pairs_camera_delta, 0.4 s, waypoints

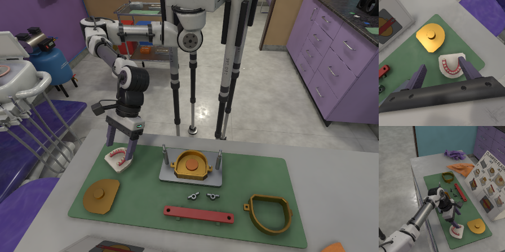R -219 72 574, -31 89 32, -81 -43 40, 80. Base. Camera 565, -1 -67 -74

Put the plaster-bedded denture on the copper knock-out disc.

position x=-27 y=+6 z=+22 rotation rx=+0.1 ry=+3.8 rz=+4.6 | base forward=+0 left=+0 turn_left=+0.0
